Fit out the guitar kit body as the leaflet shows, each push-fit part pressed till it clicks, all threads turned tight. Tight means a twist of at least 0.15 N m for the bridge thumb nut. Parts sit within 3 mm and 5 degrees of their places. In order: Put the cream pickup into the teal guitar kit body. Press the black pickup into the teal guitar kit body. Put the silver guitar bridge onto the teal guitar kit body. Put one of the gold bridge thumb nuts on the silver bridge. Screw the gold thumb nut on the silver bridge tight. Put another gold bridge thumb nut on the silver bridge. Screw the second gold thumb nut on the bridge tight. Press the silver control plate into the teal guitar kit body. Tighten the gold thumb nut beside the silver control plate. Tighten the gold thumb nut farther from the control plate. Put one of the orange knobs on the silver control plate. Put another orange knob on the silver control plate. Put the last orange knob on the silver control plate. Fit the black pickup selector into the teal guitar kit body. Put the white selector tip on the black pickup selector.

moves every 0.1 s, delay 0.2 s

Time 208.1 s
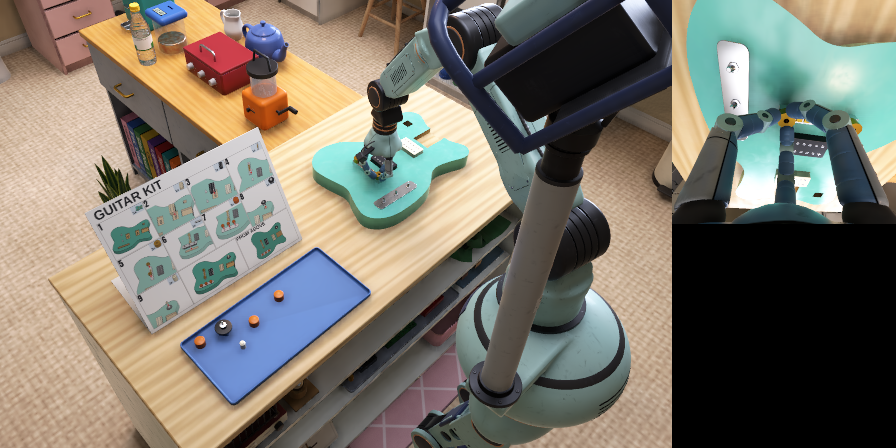C548 R534755528500600500468500595013t500487645i516502645m489511645e564629476

Rt501524485i460498474
R500499502500501500500t502524484i460499473m525472474
R500499502500505500500t502523485
R501499502500509500500t502523485i460499473m525471474
R501499502500512500500t502523485i460500473
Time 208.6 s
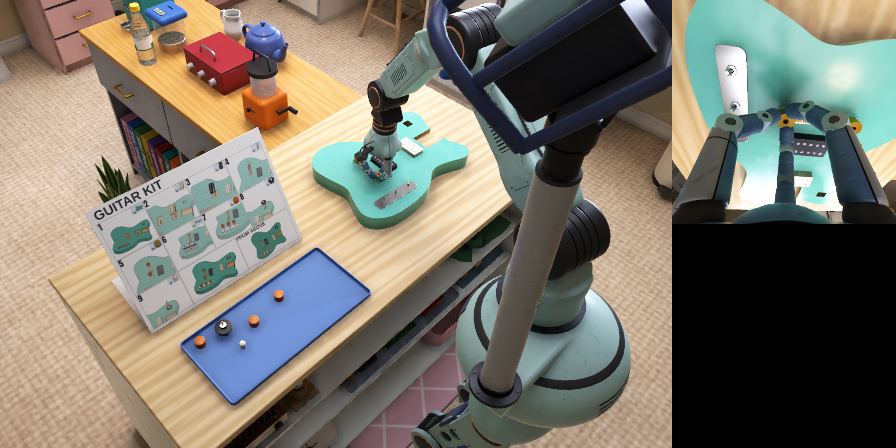C548 R534755528499600500470500595013t500487645i515502645m488511645e564629476

R501499502500512500500t502523485i459501473m524470474
Rt502523485m524469474
Rt502523485i459502473m523468473
Rt502523485i459503473m523467473
Rt502523485i459504473
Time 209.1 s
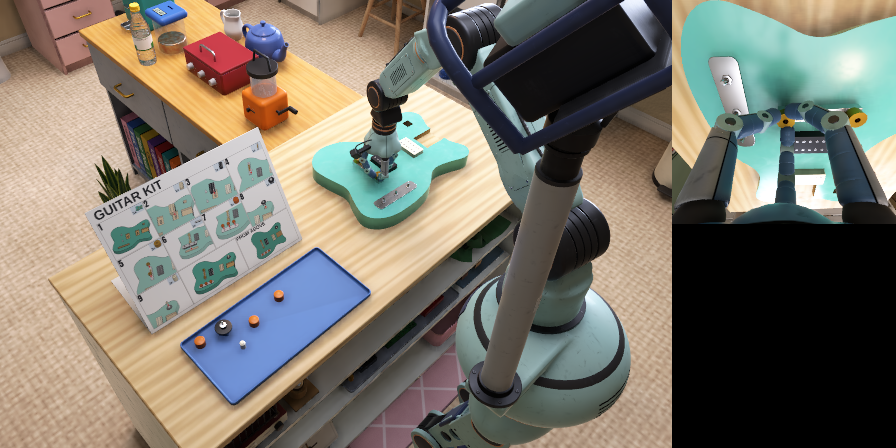C548 R534755528500600500486500599013t500487645i515501645m489512645e564629476

Rt502518490i465497478m521473480
R501499502501496500500t501506497i487500495m508492495
R501499502501490500500t500499500i501501500m499500500
R501499501500489500500t500497500i502502500m497502500
R501499501500491500500t500496500i503504500m496502500
R501498501500493500500t500494500i504507500m493501500
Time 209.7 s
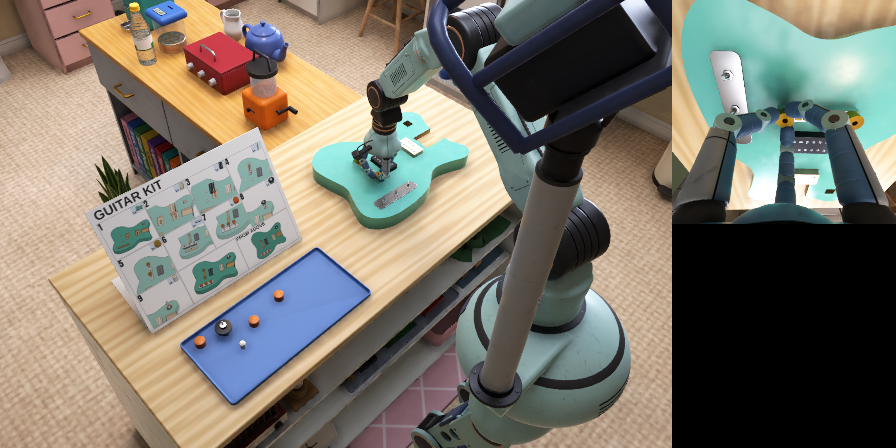C548 R534755528500600500476499597017t500485645i517501646m488512645e564629476

R501496500500496500500t500493501i505508501m494500501
R500492500t500495501i502508501m496499501
R498489502t500498501i500504501m498499501
R491491510500504500500
R484495519500509500500i499501500
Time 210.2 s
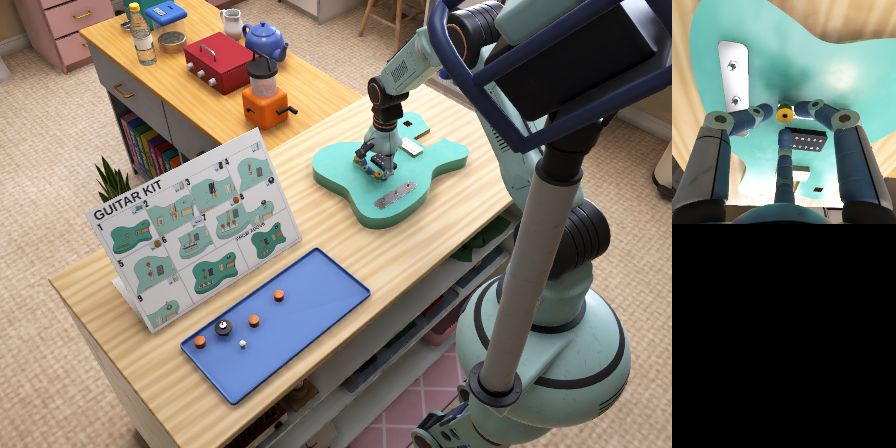C548 R534752529500600500468499595031t500477646i522510646m481513646e565628475

R480498524500511500500
R479500525500511500500
R480502525500511500500
R481504523500510501500
R488509514500506501500
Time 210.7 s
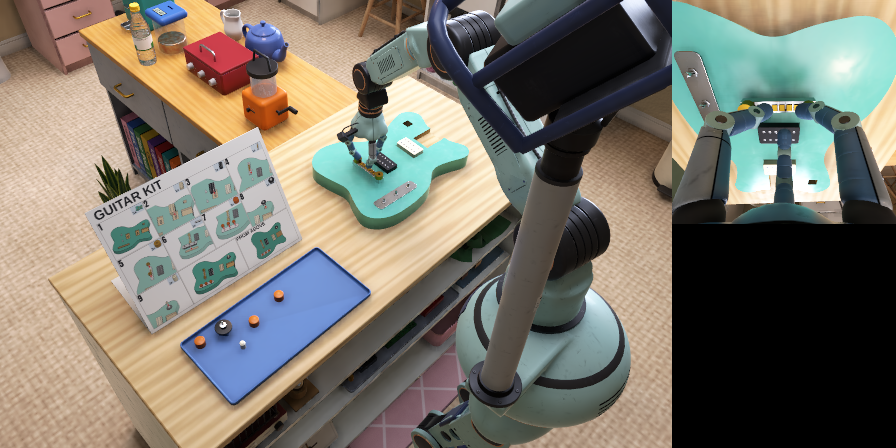C548 R525750539500600500485500599031t500477647i520512646m480512646e561634479

R496513505
R499511501
R500506500
hold
hold
